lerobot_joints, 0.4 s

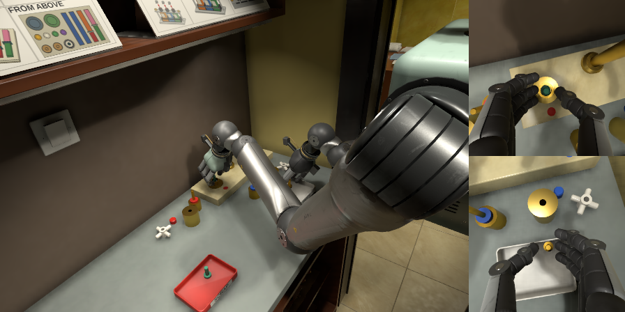R joints 18 30 -61 121 68 -93 89, 491 -151 46, 49 -5 -87, -6 -100 2, 26, tips 0 -23 145, 23 21 146, 0 21 147, -23 21 146. L joints 28 -11 -22 80 24 -80 77, 691 14 75, 48 -12 -87, -23 -97 1, 26, tips 0 23 145, 23 -21 147, 0 -21 147, -23 -21 147. Torso joints 808. Base. Camera 13 564 664, 62 -60 -51, -73 -68 -9
{"right_j1.pos": 18.2, "right_j2.pos": 30.2, "right_j3.pos": -60.6, "right_j4.pos": 120.5, "right_j5.pos": 68.3, "right_j6.pos": -92.9, "right_j7.pos": 89.0, "right_grip.pos": 21, "right_thumb_x.pos": 0.0, "right_thumb_y.pos": -22.5, "right_thumb_z.pos": 144.6, "right_index_x.pos": 23.0, "right_index_y.pos": 21.4, "right_index_z.pos": 146.3, "right_middle_x.pos": 0.0, "right_middle_y.pos": 21.2, "right_middle_z.pos": 146.6, "right_ring_x.pos": -23.0, "right_ring_y.pos": 21.1, "right_ring_z.pos": 146.3, "left_j1.pos": 27.8, "left_j2.pos": -10.9, "left_j3.pos": -22.1, "left_j4.pos": 80.4, "left_j5.pos": 23.9, "left_j6.pos": -80.1, "left_j7.pos": 77.3, "left_grip.pos": 21, "left_thumb_x.pos": 0.0, "left_thumb_y.pos": 22.6, "left_thumb_z.pos": 144.9, "left_index_x.pos": 23.0, "left_index_y.pos": -21.2, "left_index_z.pos": 146.8, "left_middle_x.pos": 0.0, "left_middle_y.pos": -21.2, "left_middle_z.pos": 146.6, "left_ring_x.pos": -23.0, "left_ring_y.pos": -21.1, "left_ring_z.pos": 146.6, "t1.pos": 808.1, "forward.pos": 0.0, "left.pos": 0.0, "turn_left.pos": 0.0}

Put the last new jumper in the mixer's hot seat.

{"right_j1.pos": 16.5, "right_j2.pos": 29.4, "right_j3.pos": -59.1, "right_j4.pos": 120.2, "right_j5.pos": 67.5, "right_j6.pos": -91.6, "right_j7.pos": 88.3, "right_grip.pos": 21, "right_thumb_x.pos": 0.0, "right_thumb_y.pos": -22.7, "right_thumb_z.pos": 144.5, "right_index_x.pos": 23.0, "right_index_y.pos": 21.3, "right_index_z.pos": 146.3, "right_middle_x.pos": 0.0, "right_middle_y.pos": 21.1, "right_middle_z.pos": 146.6, "right_ring_x.pos": -23.0, "right_ring_y.pos": 21.0, "right_ring_z.pos": 146.3, "left_j1.pos": 27.4, "left_j2.pos": -11.1, "left_j3.pos": -21.9, "left_j4.pos": 80.0, "left_j5.pos": 23.7, "left_j6.pos": -79.3, "left_j7.pos": 77.3, "left_grip.pos": 21, "left_thumb_x.pos": 0.0, "left_thumb_y.pos": 22.7, "left_thumb_z.pos": 144.8, "left_index_x.pos": 23.0, "left_index_y.pos": -21.9, "left_index_z.pos": 147.0, "left_middle_x.pos": 0.0, "left_middle_y.pos": -21.1, "left_middle_z.pos": 146.6, "left_ring_x.pos": -23.0, "left_ring_y.pos": -21.5, "left_ring_z.pos": 146.7, "t1.pos": 808.2, "forward.pos": 0.0, "left.pos": 0.0, "turn_left.pos": 0.0}
